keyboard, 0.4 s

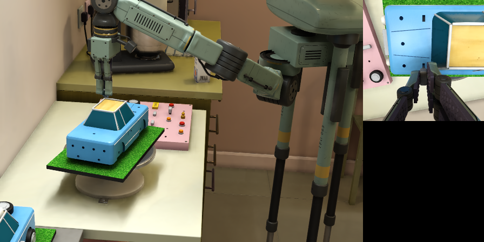R -182 561 1573, 0 100 0, -28 0 -96, 9. Base. Camera 1662, 2 38 92, 100 -5 0

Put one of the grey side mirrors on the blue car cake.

> f14 x9
